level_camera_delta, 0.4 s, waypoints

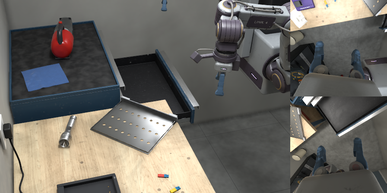R 85 703 1672, -5 100 -5, 6 5 100, 72. L 226 675 1003, -3 100 0, 16 0 99, 72. Base. Camera 1275, 0 58 81, 100 0 0

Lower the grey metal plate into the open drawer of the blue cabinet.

R499500500500500500500 L499500500500500500500 B484500500
